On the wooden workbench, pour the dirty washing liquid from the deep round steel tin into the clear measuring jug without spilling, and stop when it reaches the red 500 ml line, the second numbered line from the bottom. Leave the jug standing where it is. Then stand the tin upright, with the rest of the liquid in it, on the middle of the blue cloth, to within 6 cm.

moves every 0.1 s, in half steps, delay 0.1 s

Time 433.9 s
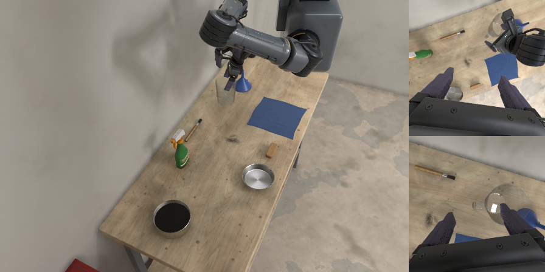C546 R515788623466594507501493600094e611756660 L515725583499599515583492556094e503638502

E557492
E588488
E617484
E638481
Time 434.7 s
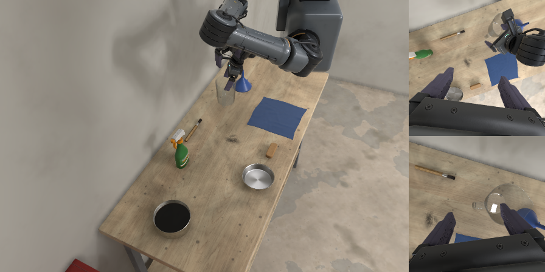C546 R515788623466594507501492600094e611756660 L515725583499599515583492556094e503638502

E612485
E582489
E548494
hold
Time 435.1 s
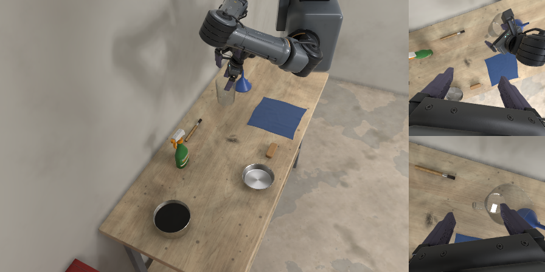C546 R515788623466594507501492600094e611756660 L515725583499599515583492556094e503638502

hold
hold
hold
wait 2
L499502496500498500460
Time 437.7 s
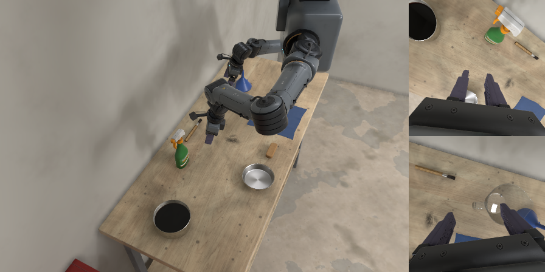C546 R515788623466594507501493600094e611756660 L490770503478597509508493599035e538673438

L473546411501472504500
L473548409499472504500
L473548409500470502500
L474546415502472502500
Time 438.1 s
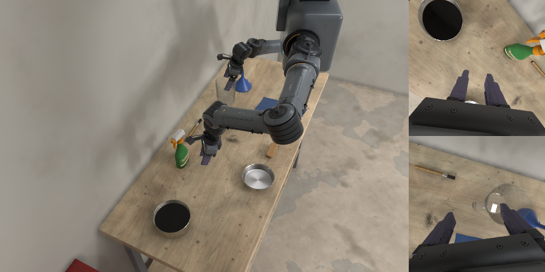C546 R515788623466594507501493600094e611756660 L484780483474597504487493599035e548678434

L474544417501474504500
L474544415501472504500
L475546411501472504500
L473548409501472504500
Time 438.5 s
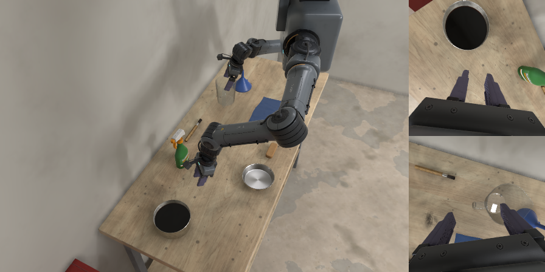C546 R515788623466594507501492600094e611756660 L478790464472596499466491594035e551681433

L473548409501470504500
L473548411501470504500
L474546415501472504500
L480538429500478502500
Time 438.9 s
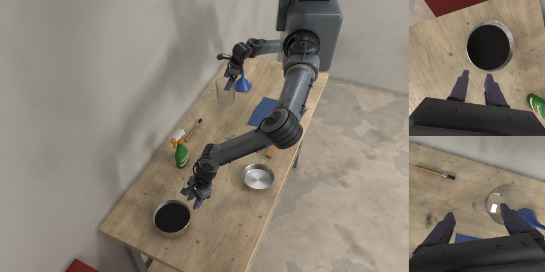C546 R515788623466594507501492600094e611756660 L473801444470595494446488584035e548684434

L485528444500482502500
L490516467
L495508485500496500500
hold
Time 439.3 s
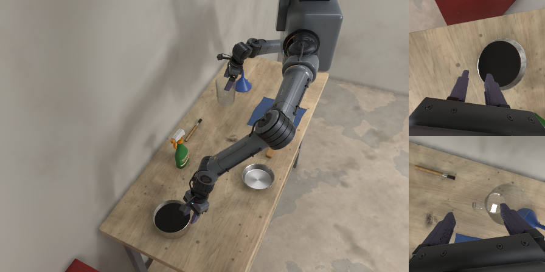C546 R515788623466594507501492600094e611756660 L470807433470595491438488577035e543687436

hold
hold
hold
L498504500
L495510497
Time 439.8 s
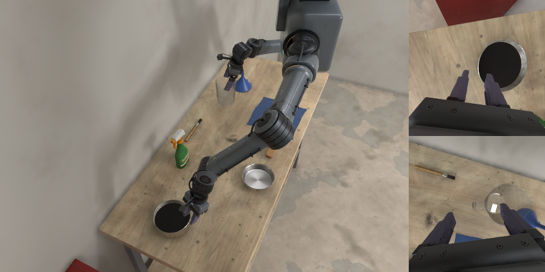C546 R515788623466594507501492600094e611756660 L469807433470595491437488577035e543687436

L485524495500500502500e482524511
L473540494e471532521
L473548494e462536527
L473546494
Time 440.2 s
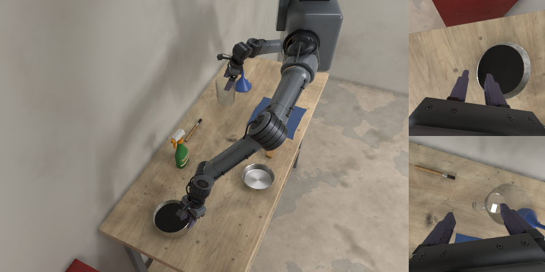C546 R515788623466594507501492600094e611756660 L465814432469595491437487577035e539691439

L481542492
L485536495
L489534496500498500500
L489532496
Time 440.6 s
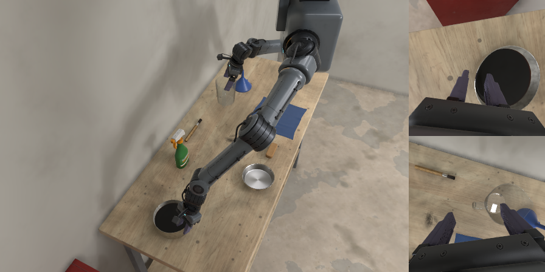C546 R515788623466594507501492600094e611756660 L461823430469595491437487577035e532699445

L491532496
L488532498
L490530498
L490526498
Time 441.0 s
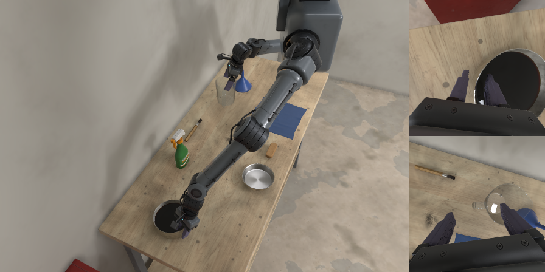C546 R515788623466594507501492600094e611756660 L459830430470595491437487576035e528706451

L495518497
L498508500
L500502498
hold
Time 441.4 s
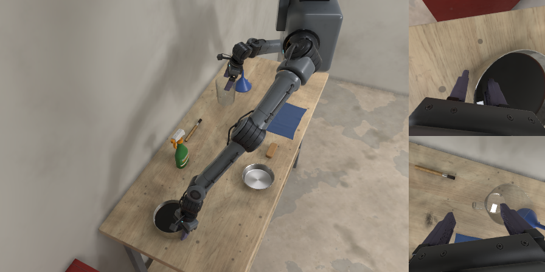C546 R515788623466594507501492600094e611756660 L458833430469595491437487576035e526710455

hold
L500500500500500500465
hold
hold
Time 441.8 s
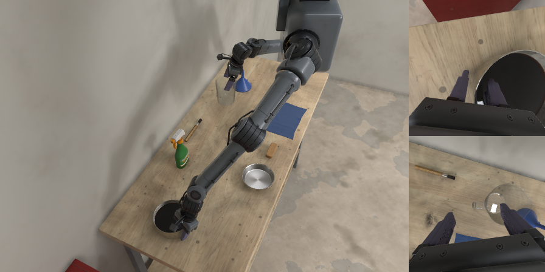C546 R515788623466594507501492600094e611756660 L458833429469595491437487576035e526710455

hold
hold
hold
hold
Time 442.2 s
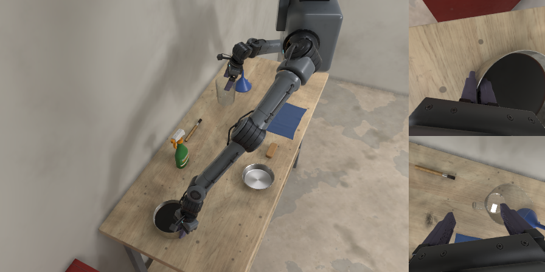C546 R515788623466594507501493600094e611756660 L458833429470595490437488576010e526710455

hold
hold
hold
hold
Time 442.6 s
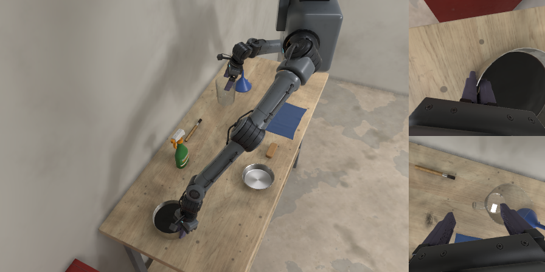C546 R515788623466594507501493600094e611756660 L458833429471595489436489576009e525710455

hold
hold
hold
hold
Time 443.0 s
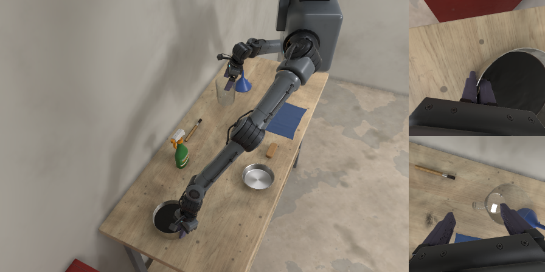C546 R515788623466594507501493600094e611756660 L458833429471595489436489577009e525710455

hold
L497500504
hold
hold
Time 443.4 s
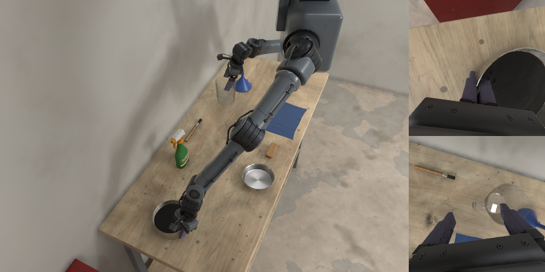C546 R515788623466594507501493600094e611756660 L458833429471595489437490577009e525710455

hold
hold
hold
L495498503
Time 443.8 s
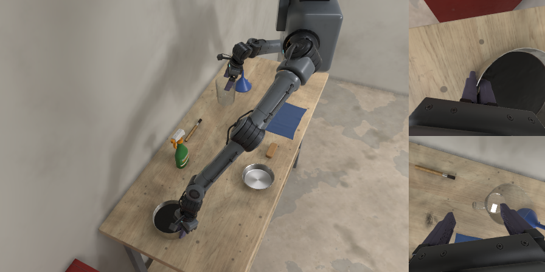C546 R515788623466594507501493600094e611756660 L458833429471595489437490577009e525710455

L495496503
L495492503
L498486500503500505500
L496480497503500505500
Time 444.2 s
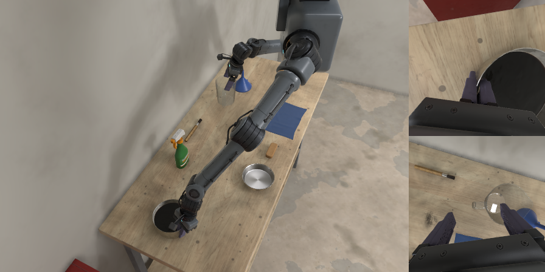C546 R515788624466594507501492600094e611756660 L458833430471595489437489577009e525710455

L496472497
L498466500505500505500
L504456501
L508450502
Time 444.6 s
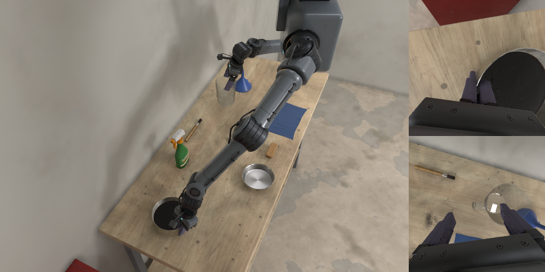C546 R515788624466594507501492600094e611756660 L458828430469595490437488577009e527706451

L512446502
L520444502505500503500
L526440503
L528436504
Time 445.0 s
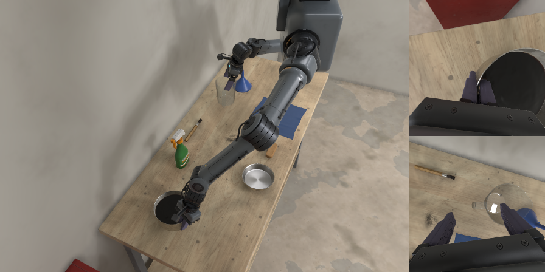C546 R515788624466594507501493600094e611756660 L462817430469595490437487577009e533696443

L527436506
L526442503
L522452502
L516462503
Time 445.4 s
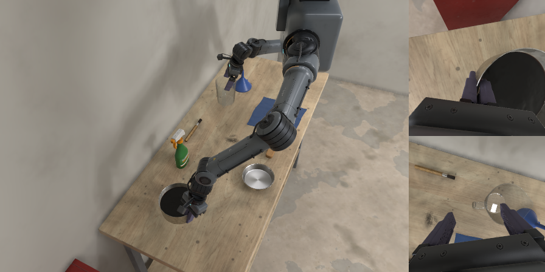C546 R515788623466594507501493600094e611756660 L468804431469594491437487577009e544688436

L510470502
L506480501
L502488500
hold
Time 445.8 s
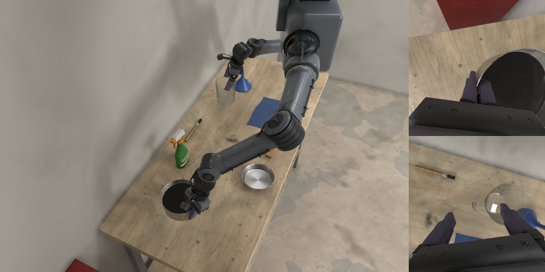C546 R515788623466594507501493600094e611756660 L471800432469595491437487577009e550685434

hold
hold
L498494500505500503500
hold
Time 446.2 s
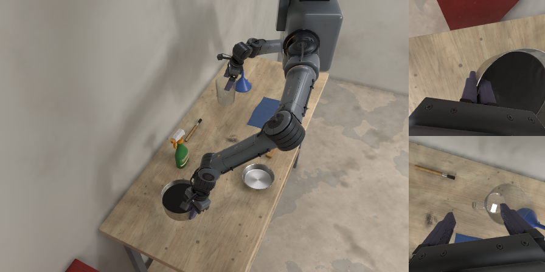C546 R515788623466594507501492600094e611756660 L471800432469595491437487577009e550685433

L500494500505500505500
hold
hold
hold
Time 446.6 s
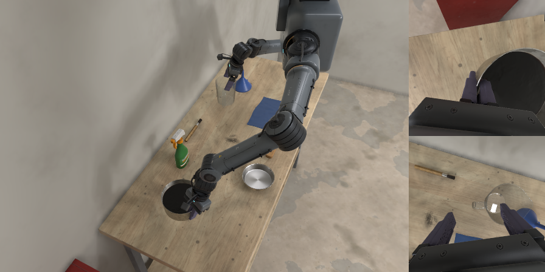C546 R515788623466594507501492600094e611756660 L471800431468594492437486577009e550685433

hold
hold
hold
hold
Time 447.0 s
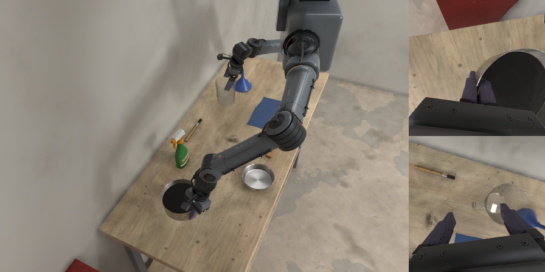C546 R515788623466594507501492600094e611756660 L471800432468594492437485577009e550685433

hold
hold
hold
hold
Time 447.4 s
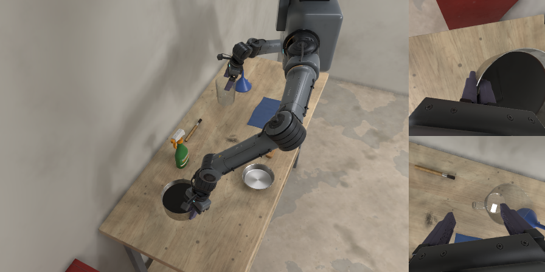C546 R515788623466594507501492600094e611756660 L471800432468594492437485577009e550685433

hold
B497497499
B492491497
B486484495
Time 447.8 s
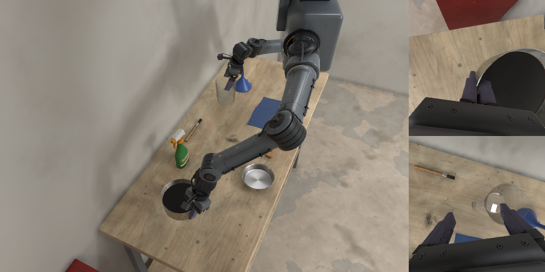C546 R516788624466594507501493600094e612756661 L471799432468594492438485577009e551685434

L501496504 B480478493
B474472491
B469467489
B465462487
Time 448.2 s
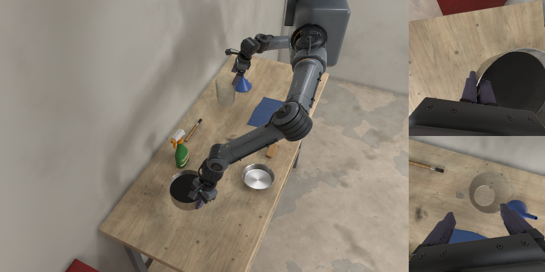C546 R528788636466594508503492600094e623756668 L479799445468594492439485578009e557685443

B462458485
B459454485
B456452484
B454451483
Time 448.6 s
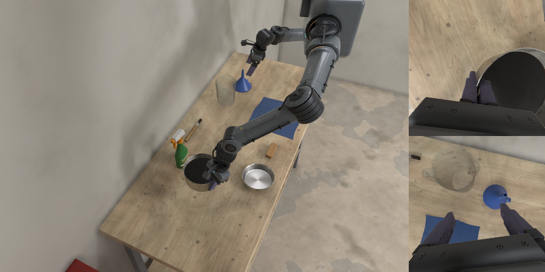C546 R550788656467594510508492599094e646756684 L492799468467594494443485581009e570685461

B453450483
B454450484
L498494500 B455452484
B457454484
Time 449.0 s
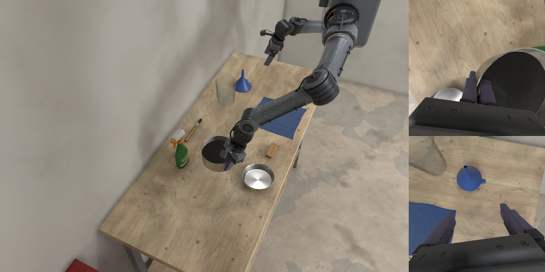C546 R578788678467594512513492599094e674756700 L510800493467594496447485584009e587685482

B460456485
B464460487
B468464488
B472469490
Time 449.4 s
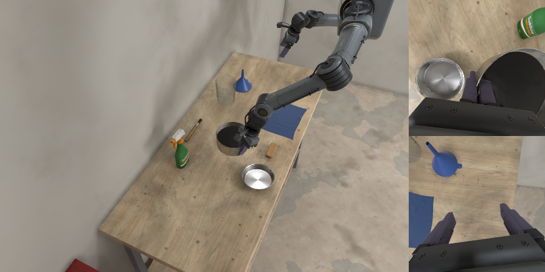C546 R602788695468594513517492598094e700756714 L526800514467594497451486586009e603685500

B477475492
B482481494
B488488495
B495494498
